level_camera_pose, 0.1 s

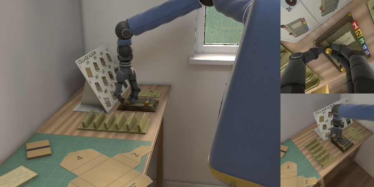R -79 610 1541, 1 100 0, 78 -1 62, 25, tips 0 -25 176, 15 23 177, -15 22 177. Base. Camera 654, -1 35 94, 100 2 0
R480652635501600500578499562025t500500500i500500500m500500500 B500500500

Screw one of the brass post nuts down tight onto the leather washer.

R480652635501600502569498573031t500498500i500502500m500503501
